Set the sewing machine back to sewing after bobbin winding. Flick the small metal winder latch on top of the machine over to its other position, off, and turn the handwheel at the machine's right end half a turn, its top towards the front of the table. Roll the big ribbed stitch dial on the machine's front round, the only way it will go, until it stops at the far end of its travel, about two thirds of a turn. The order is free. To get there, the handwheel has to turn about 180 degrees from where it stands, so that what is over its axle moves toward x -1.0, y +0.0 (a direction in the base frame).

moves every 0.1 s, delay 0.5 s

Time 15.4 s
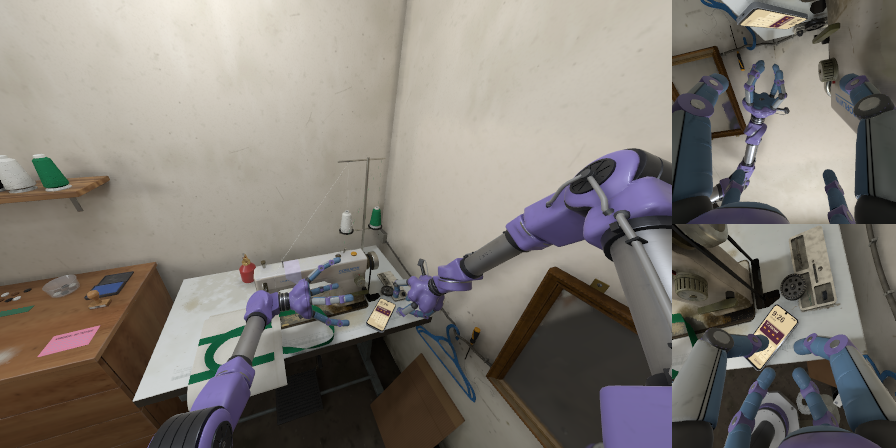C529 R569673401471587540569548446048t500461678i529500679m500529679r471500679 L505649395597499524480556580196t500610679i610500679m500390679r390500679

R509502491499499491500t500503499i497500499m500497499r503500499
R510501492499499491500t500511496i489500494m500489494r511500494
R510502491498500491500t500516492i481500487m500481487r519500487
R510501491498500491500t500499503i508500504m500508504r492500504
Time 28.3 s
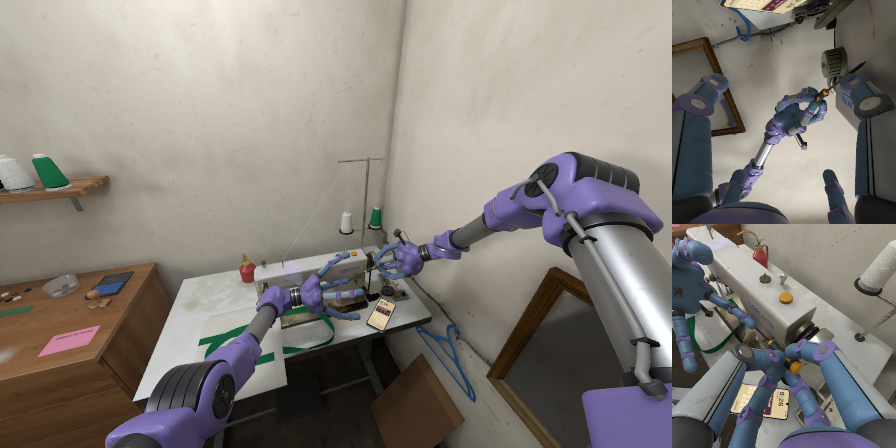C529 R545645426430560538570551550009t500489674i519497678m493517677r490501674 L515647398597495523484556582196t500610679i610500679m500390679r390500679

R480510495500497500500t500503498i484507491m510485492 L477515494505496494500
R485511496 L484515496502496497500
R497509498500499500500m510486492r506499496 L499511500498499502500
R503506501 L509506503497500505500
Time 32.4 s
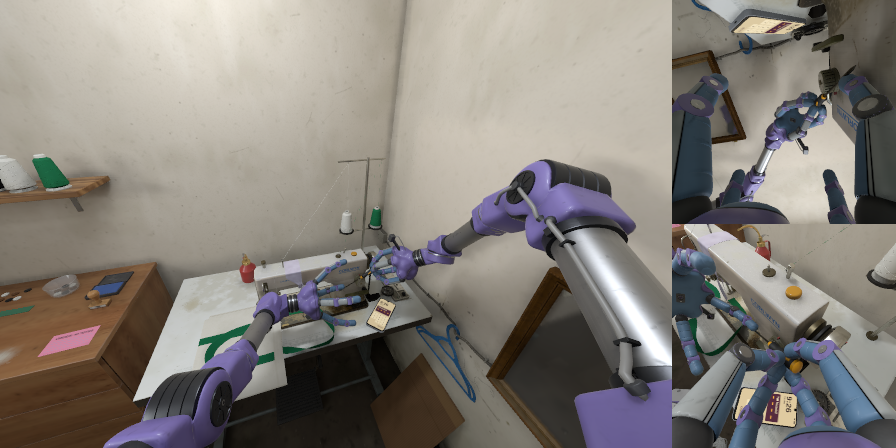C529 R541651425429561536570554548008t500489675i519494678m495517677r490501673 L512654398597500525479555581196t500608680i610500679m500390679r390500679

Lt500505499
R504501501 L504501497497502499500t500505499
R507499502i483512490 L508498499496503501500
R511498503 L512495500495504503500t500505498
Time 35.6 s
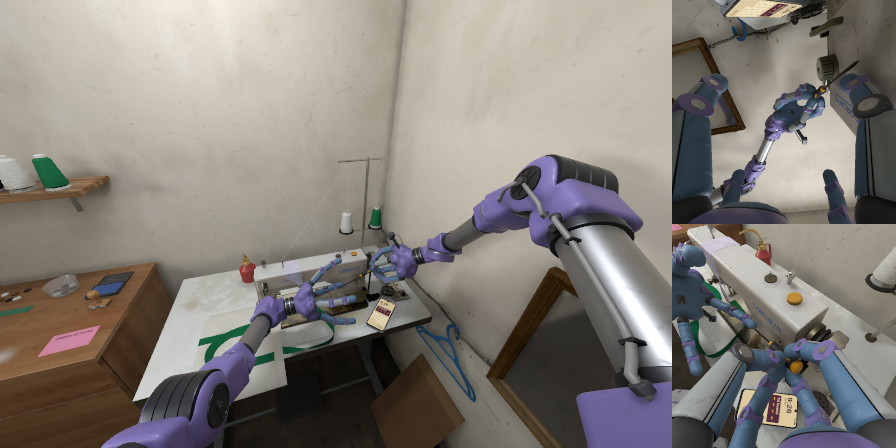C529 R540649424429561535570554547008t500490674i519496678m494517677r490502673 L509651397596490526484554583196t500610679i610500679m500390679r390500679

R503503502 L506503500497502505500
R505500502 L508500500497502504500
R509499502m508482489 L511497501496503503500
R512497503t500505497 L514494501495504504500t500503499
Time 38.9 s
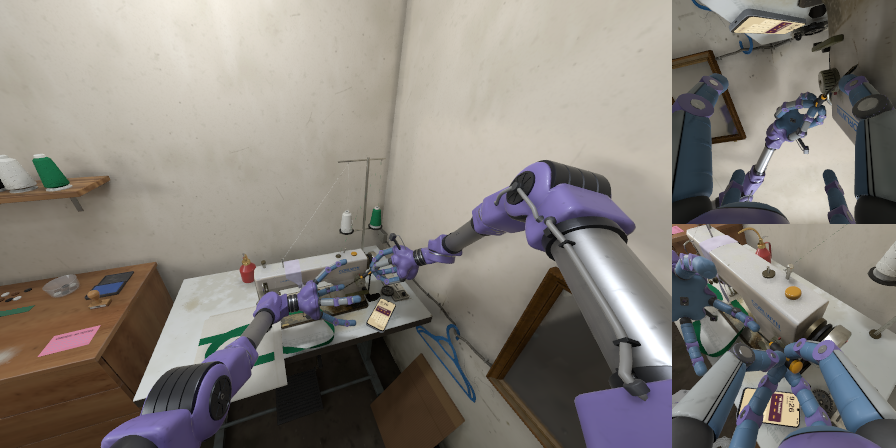C529 R541650425429561534570556545008t500489674i519494678m495517677r491501673 L513654399597502525479556580196t500608680i610500679m500390679r390500679

R496495499t500505497 L491496491505499488500
R493495498m509484491 L487495492506498489500
R494497498t500504498i481512489r508499495 L490497494504499493500t500499501
Rm509485491 Lt500498501
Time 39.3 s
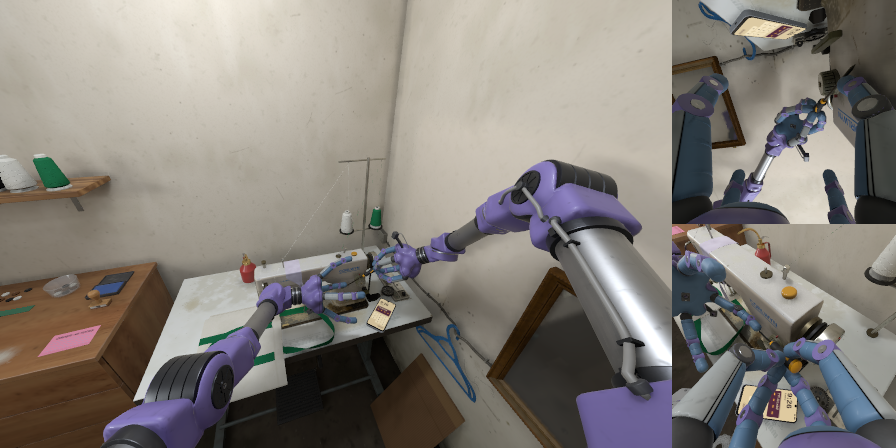C529 R544649425428561534569556545008t500489674i519495678m494516677r491501673 L515652400597507523477557579196t500608679i610500679m500390679r390500679

Ri482511489 L499499499500500499500
Rt500503498r507498496
R500499500i483511490m509485492
Rm509486492r506498496
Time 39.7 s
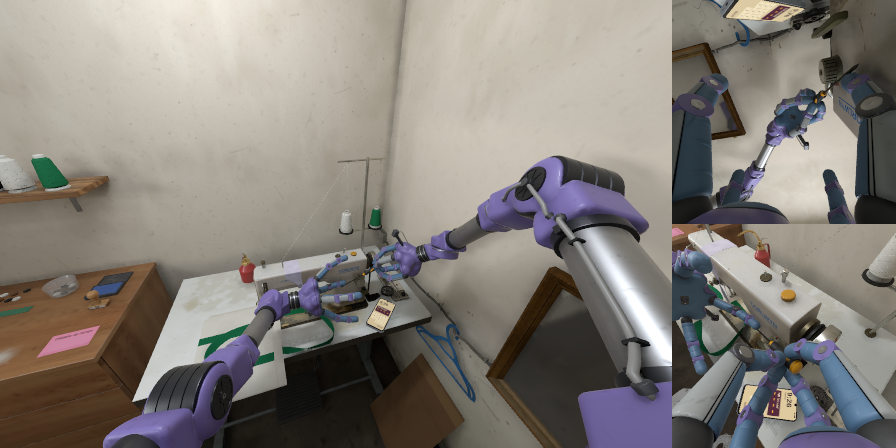C529 R542647425428561534569556545008t500490674i519496678m494517677r491502673 L511649398596492525483553583196t500612678i610500679m500390679r390500679

hold
hold
R504495500496501500500i483504490m506485491 L500502498
R508490500491502499500r507498496 L499504496500501500500
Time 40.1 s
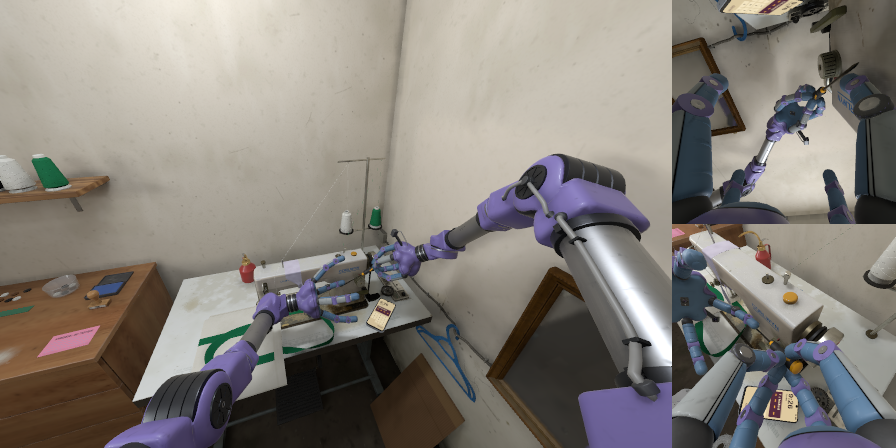C529 R542647425428561534569556545008t500490674i519496678m494518677r490502673 L511649397596491525484553583196t500610679i610500679m500390679r390500679

R512487501488503498500 L498505494
R513488500487503497500t500504498i482506490m506484492r508499496 L497504495500501499500
R517486497486504496500t500505497i482506489m506484491r509499495 L495509489500503500500
R520486493485506494500 L491510484500505500500
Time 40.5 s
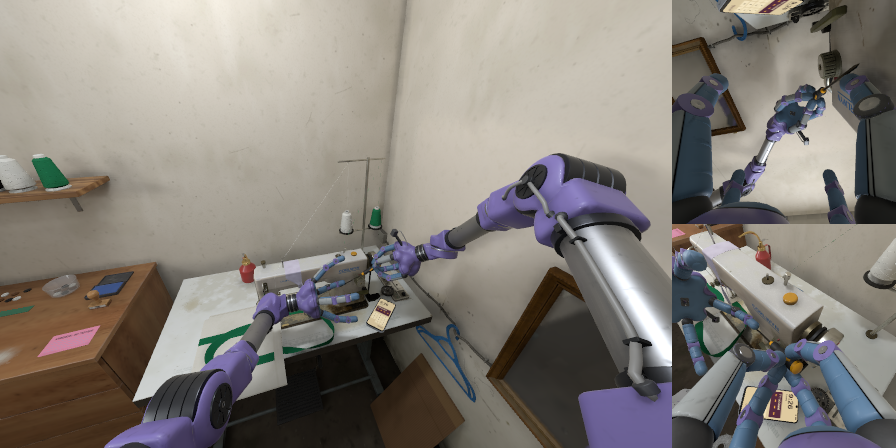C529 R543646424429562533570557543008t500490674i519496678m494518677r490502673 L511649397596491525484553583196t500610679i610500679m500390679r390500679

R521488493489507492500t500504497i482507490r508499495 L487508478501507498500
R521493495493507491500t500504498i483507491m507485492 L484503475501508495500
R521500497496507492500r507499496 L483499476502508494500
R521504499499507492500i483507490m506485491r508499495 L485497478502507494500
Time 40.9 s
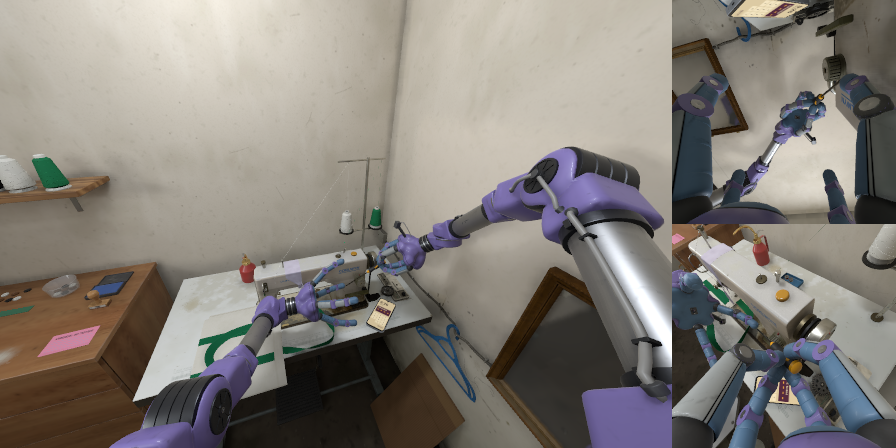C529 R549641424433570524574561529008t500489674i518495678m494517677r490501673 L510652394597490522486553583196t500610679i610500679m500390679r390500679

R521508502502508492500t500503498r507499496 L490495484501505495500
R521512505505508493500i484507491m506486492r506499496 L493497490501503496500
R521515508507509493500i485508492r506499497 L496498495
R521517510508509494500t500502499m507487493 L499499498
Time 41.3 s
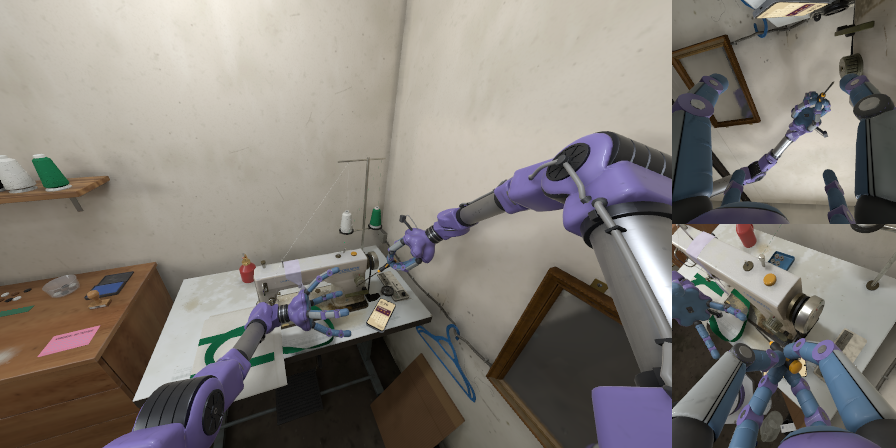C529 R558638421444580521583555514008t500489674i518495678m494517677r490501673 L504654384598485513497553585196t500610679i610500679m500390679r390500679

R519517511509509496500t500503498i485508491m507486492
R519517511509510497500
R519515509509510497500m507487492
R517512506508510497500
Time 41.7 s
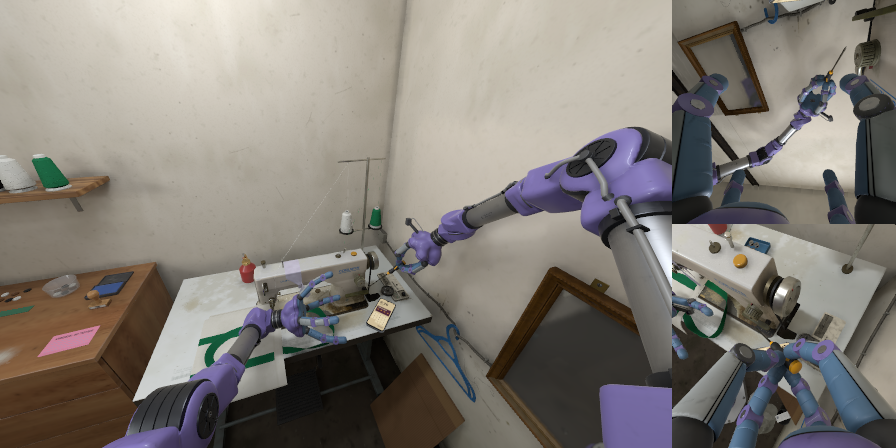C529 R569644424457583534589544505008t500489674i518495678m494517677r490501673 L500653380598480508504551586196t500610679i610500679m500390679r390500679

R517509503506510497500i484508491m507486492r506499496
R516506501504511497500m507485492r507498496
R516502498503511495500i483508490m507484491r508498495
R516500495502511494500t500504497
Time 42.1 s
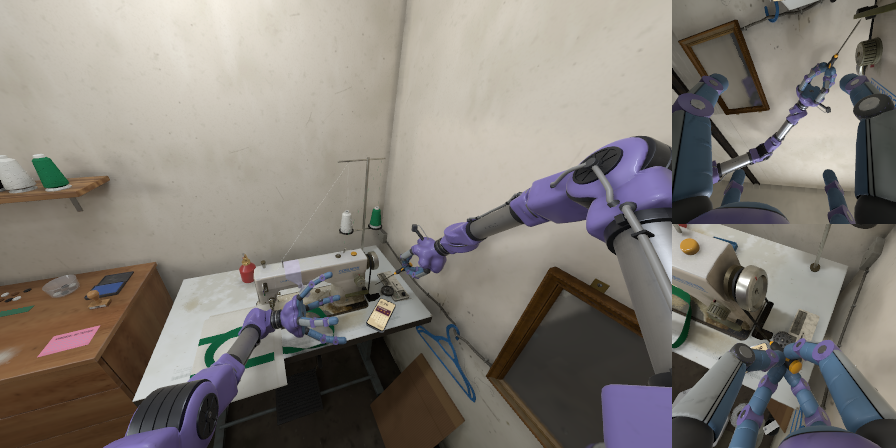C529 R576650429465580548591541499009t500489674i518495678m494517677r490501674 L500653379598480508504551586196t500610679i610500679m500390679r390500679

R516497492501511493500
R516495489500511492500i482509490
R515494486499510490500t500505497i481509489m507482490r510499494
R514494484498510490500t500506497i480509488m507481489r511499493
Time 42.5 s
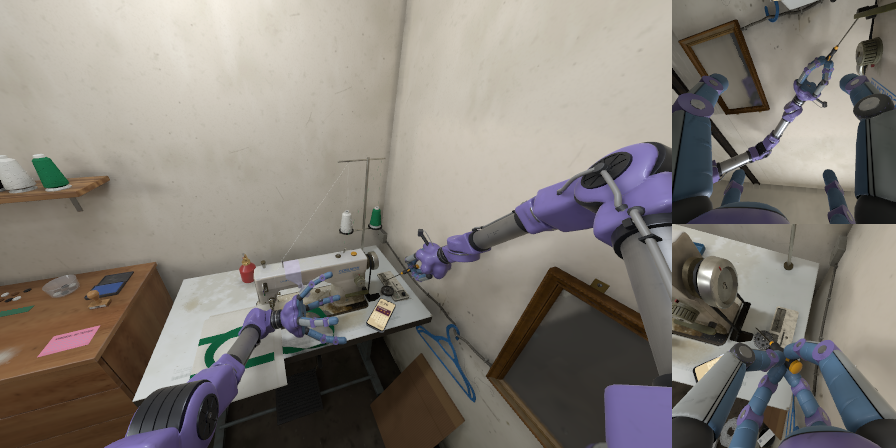C529 R583653430477578558592536488009t500489674i518495678m494517677r490501673 L500653379598480508504551586196t500610679i610500679m500390679r390500679

R513493482498510489500
R513493479497510488500
R513493476497509487500t500505497i481509489m507482490r510498494
R512493475496509487500t500504497i482509489m507483490r509498494
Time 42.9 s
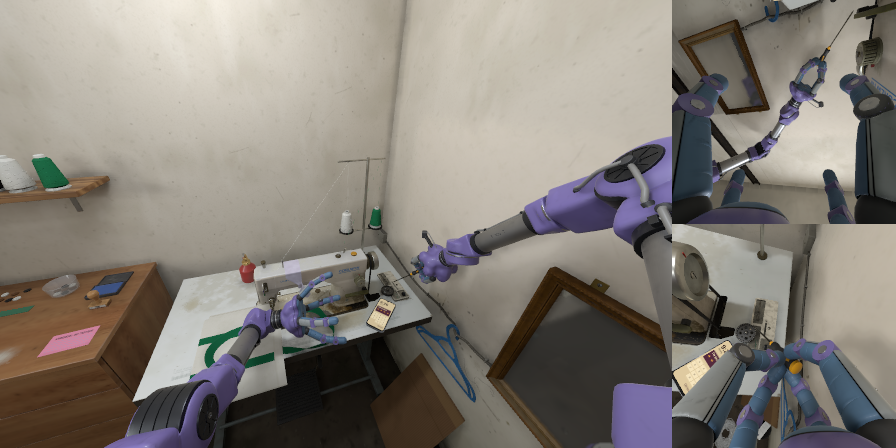C529 R591651426495579561593526474008t500489674i518495678m494517677r490501673 L500653379598480508504551586196t500610679i610500679m500390679r390500679

R511493473496508488500t500504498i482509490m507484491r508498495
R510493471495507487500t500503498i483509490
R510495469494507487500
R508496469493507488500r507499496
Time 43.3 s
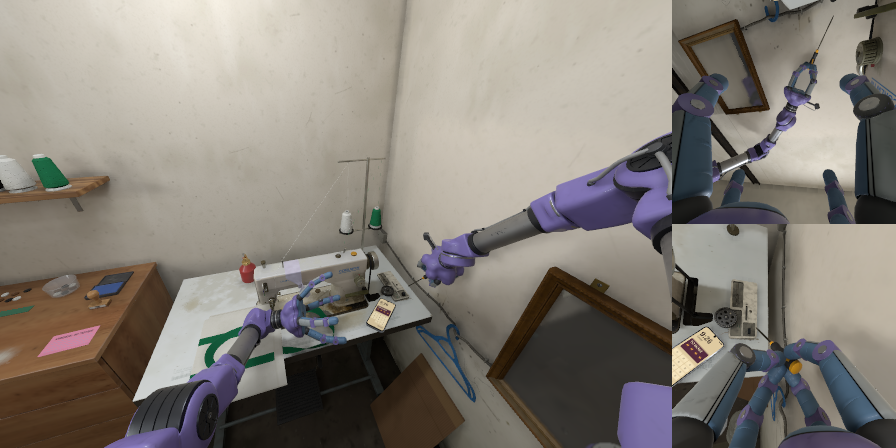C529 R598648415520580557591507459008t500490674i518495678m494517677r490502673 L500653379598480508504551586196t500610679i610500679m500390679r390500679

R507498468493506488500m507485492
R507500467492505489500i483510490m507485491
R506503468491504490500m507484491
R506506469490503491500
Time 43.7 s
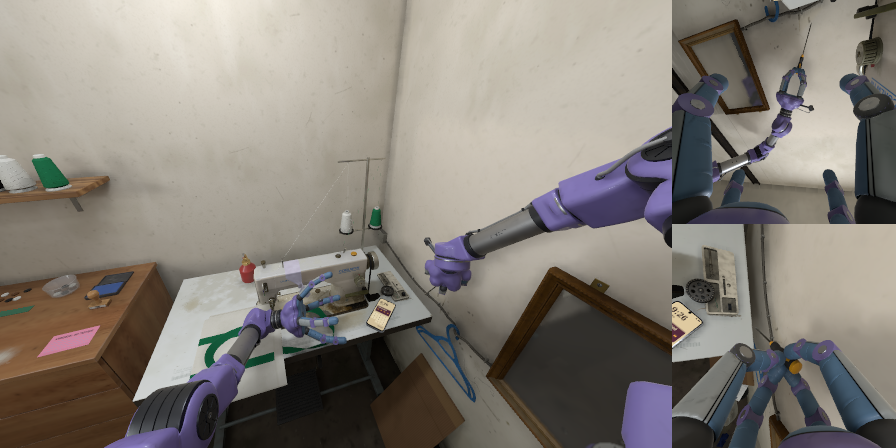C529 R603646404537579549587490451008t500489674i518495678m494517677r490501673 L500653379598480508504551586196t500610679i610500679m500390679r390500679

R506508470491503492500r508498495
R506509471491503492500
R508510475492502492500
R509510479492502493500
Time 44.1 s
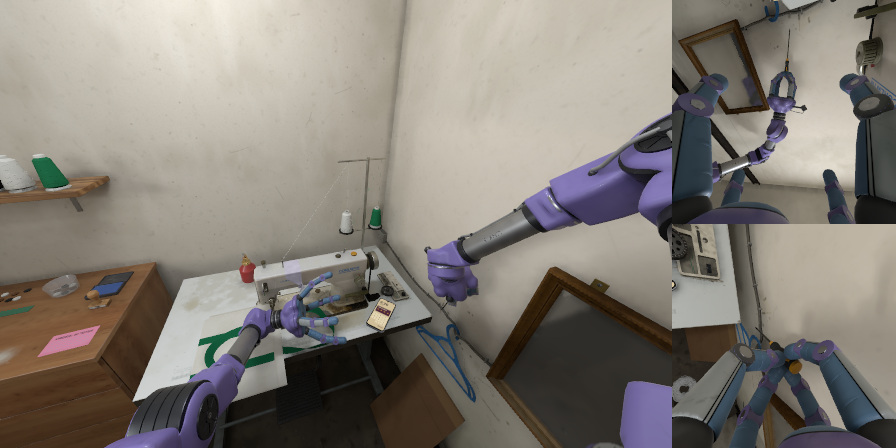C529 R607645390552577537580472447008t500489674i518496678m493517677r490502673 L500653379598480508504551586196t500610679i610500679m500390679r390500679

R507506487495502495500
R502502495i483510490
R500500499
hold
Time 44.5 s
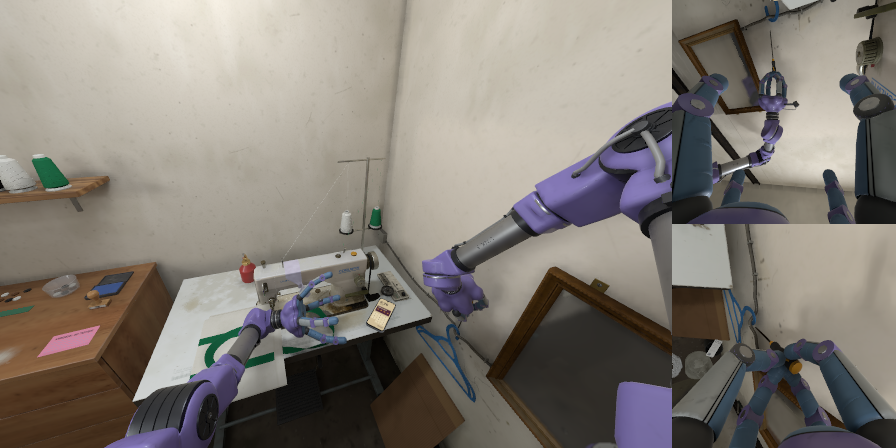C529 R610650376563574525573454450008t500489674i518496678m493517677r490501673 L500653379598480508504551586196t500610679i610500679m500390679r390500679

hold
hold
R507501503498500500500
R514503505496501500500
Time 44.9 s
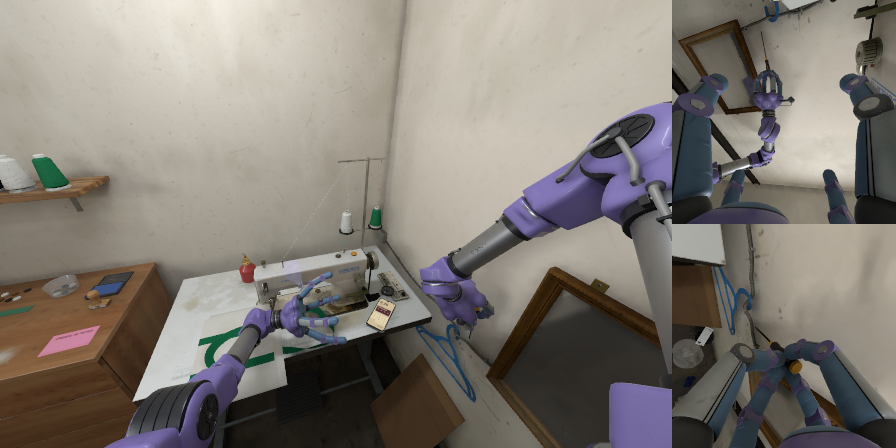C529 R612651373566572522571451450008t500489674i518496678m493517677r490501673 L500653379598480508504551586196t500610679i610500679m500390679r390500679

R516506505496501501500
R513508504498500502500
R511511503499500504500
R509515503499500505500
R507519503499500504500
R506521502499500504500
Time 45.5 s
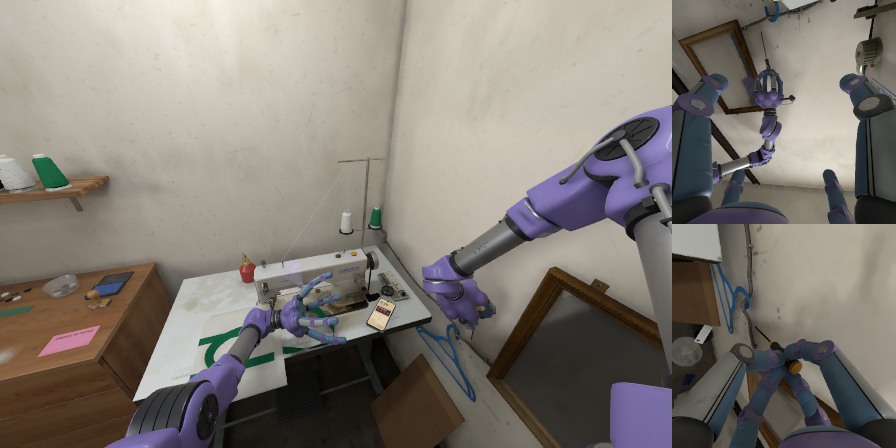C529 R615652375566573518571449451008t500489674i518496678m493517677r490501673 L500653379598480508504551586196t500610679i610500679m500390679r390500679

R507522502499499505500
R507523502499499505500i483511490
R506525501499500504500
R503525501499500503500
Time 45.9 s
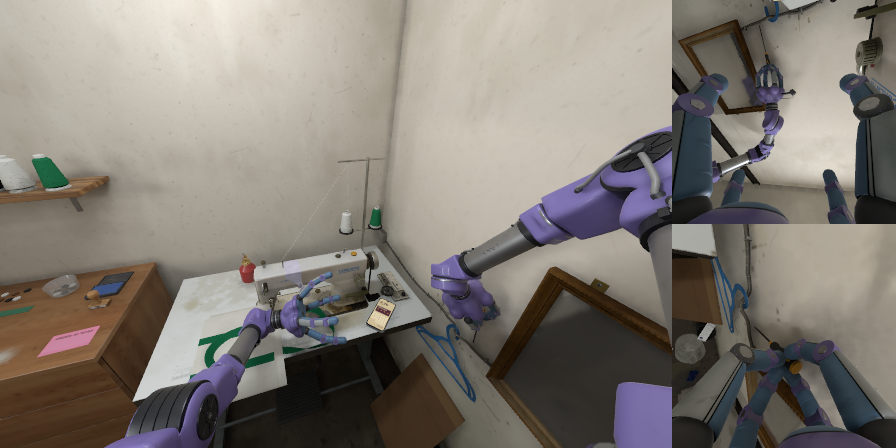C529 R620657376561577517574452452008t500489674i518496678m493517677r490501673 L500653379598480508504551586196t500610679i610500679m500390679r390500679

R502524501499500503500i483510490
R502523501499500503500
R501521500m508484491
R500517500
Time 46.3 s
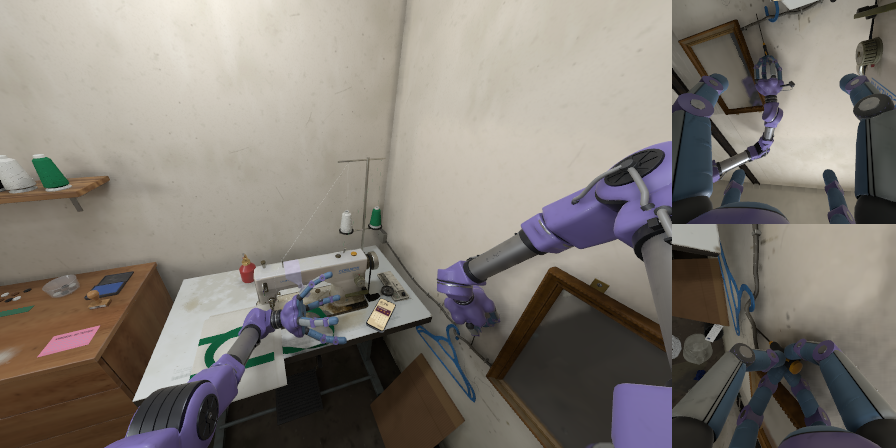C529 R623669377556582515577456454008t500489674i518496678m493517677r490501673 L500653379598480508504551586196t500610679i610500679m500390679r390500679

R500509500500499501500
Ri483504490m507484491
R500502499500500501500
R500502500t500504498
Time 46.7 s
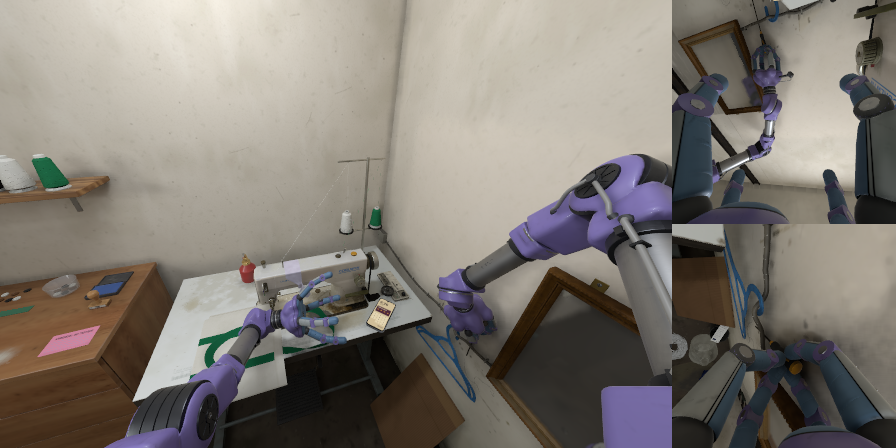C529 R623678377553584514578458454008t500489674i518496678m493517677r490501673 L500653379598480508504551586196t500610679i610500679m500390679r390500679

hold
Rt500501499i485504492m504487492r505498497
R499502499t500492502i496504496m504497497r494498501
R498503499t500483504i509504500m504510501r482499505
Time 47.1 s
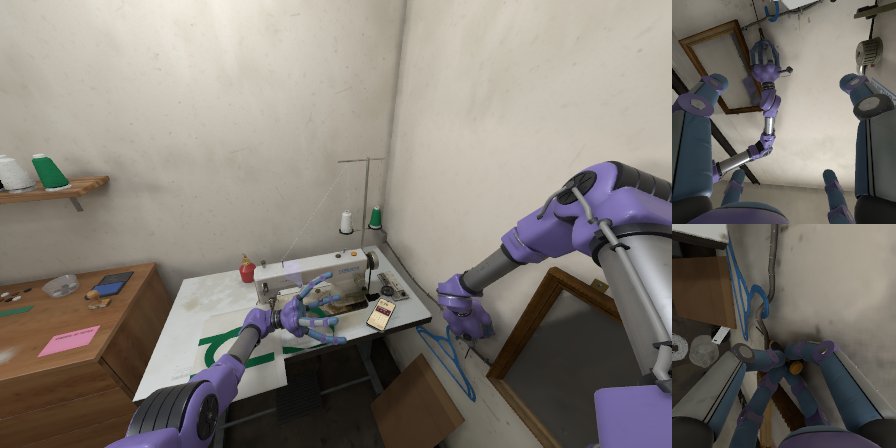C529 R623680377553584514579458454008t500489674i518496678m493517677r491501673 L500652379598480508504551586196t500610679i610500679m500390679r390500679

R497503498t500482504i513504501m504514502r479499506
R498502499t500487502i513504501m505514502r484500504
R499501500t500494501i512503502m505513503
R499500500i511502502m506513503 L500500500
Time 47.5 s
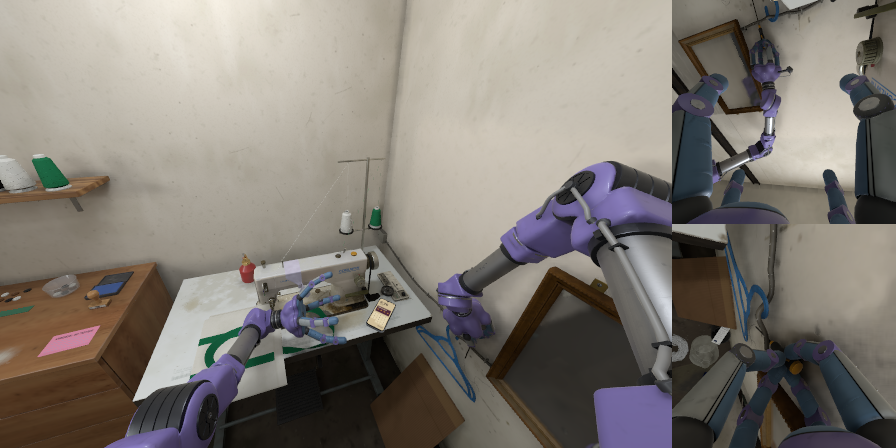C529 R623680377553584514578458454009t500489674i518496678m493518677r490501673 L500653379598480508504551586196t500610679i610500679m500390679r390500679

R500500501i509502503m506512503
R498498500i507502502m505512503
R493495499i506502502m505511503
R485489496
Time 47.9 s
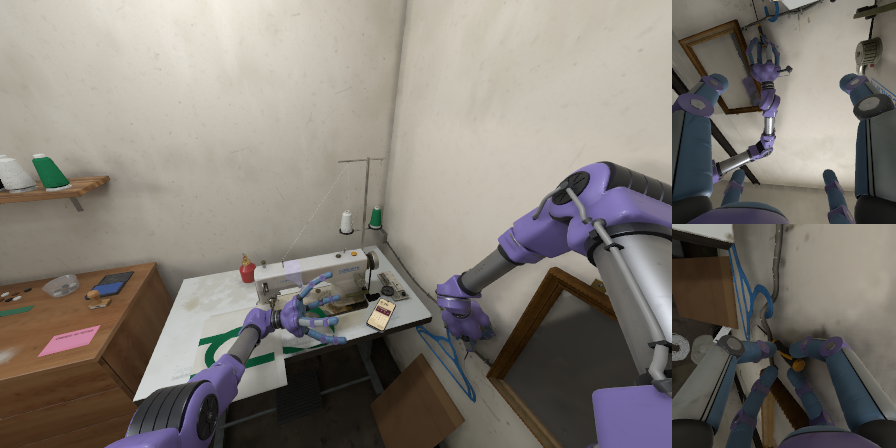C529 R622682377553584514579458454037t500469678i527499677m497526677r470500679 L500653379598480508504551586196t500610679i610500679m500390679r390500679

R477482493i497499500
R470476491i495498499m498496500 L500500500
R465471490i495499499m497493499
R465470489m497493499
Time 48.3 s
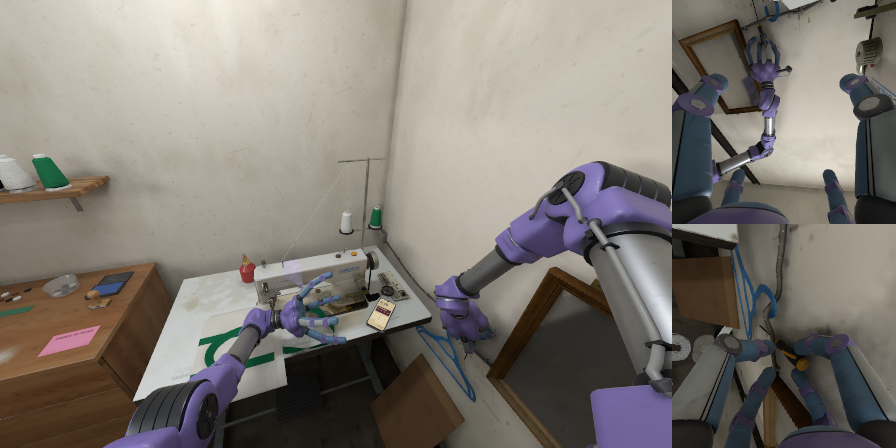C529 R620682376553584514579459454045t500468679i536501679m500533678r468500679 L500653379598480508504551586196t500610679i610500679m500390679r390500679

R470471490500500501500i498500500
R479479493
R490490497
R498498499
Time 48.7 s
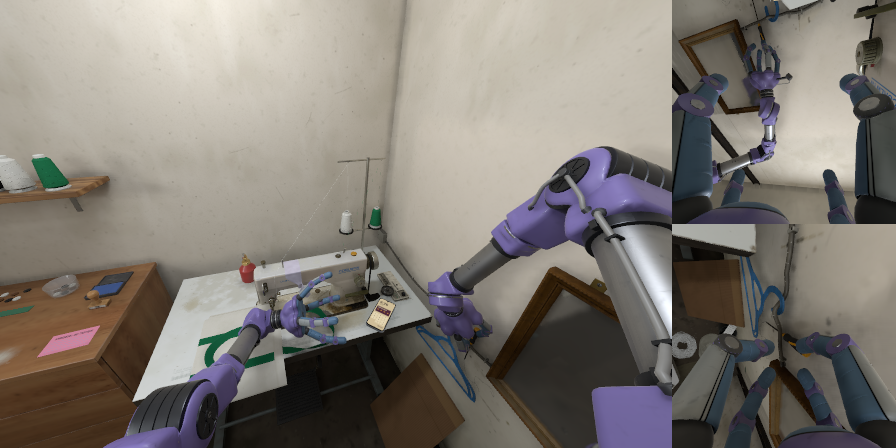C529 R610673373552584515579459454050t500468679i534500679m502537680r468500679 L500653379598480508504551586196t500610679i610500679m500390679r390500679

hold
hold
hold
hold
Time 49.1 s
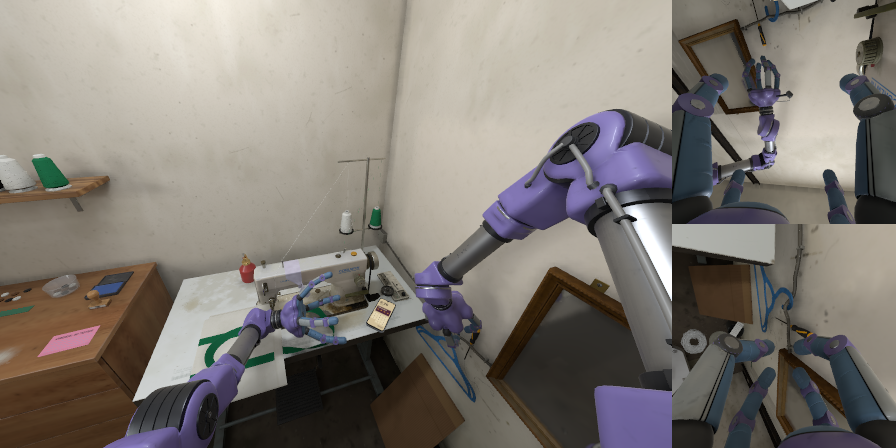C529 R599663369552584515579460454045t500468679i532500679m500532679r468500679 L500653379598480508504551586196t500610679i610500679m500390679r390500679

R500500500
hold
hold
hold
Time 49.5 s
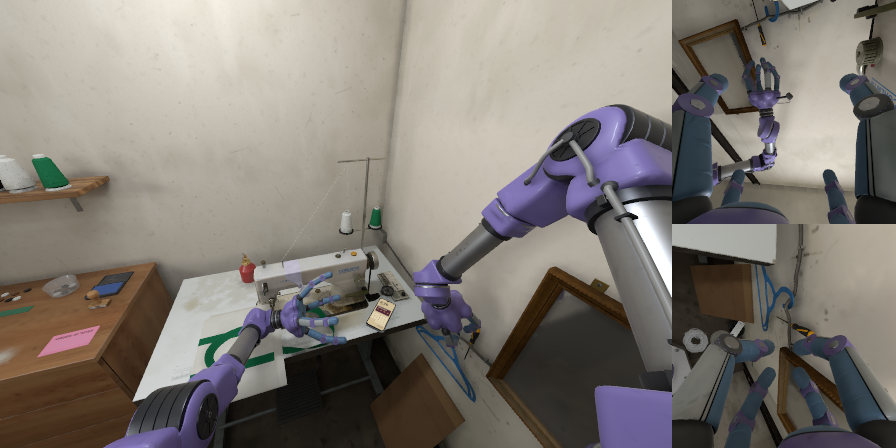C529 R599663369552584515579460454044t500468679i532500679m500532679r468500679 L500653379598480508504551586196t500610679i610500679m500390679r390500679

hold
hold
hold
hold
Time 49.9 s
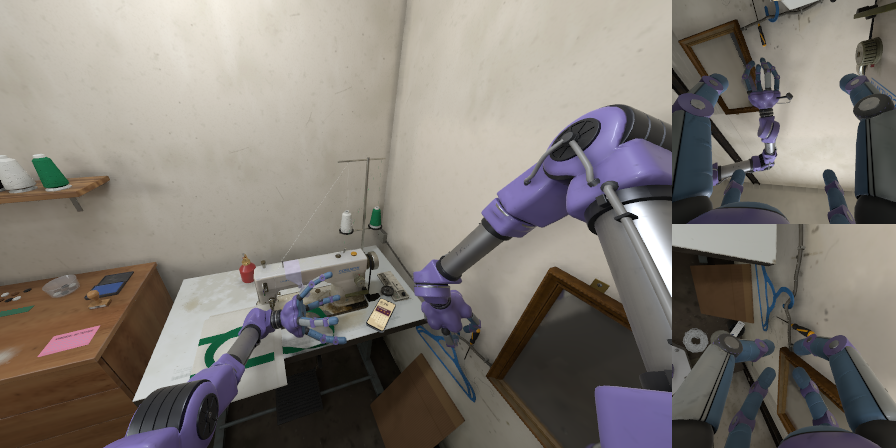C529 R599663369552584515579460454044t500468679i532500679m500532679r468500679 L500653379598480508504551586196t500610679i610500679m500390679r390500679

hold
hold
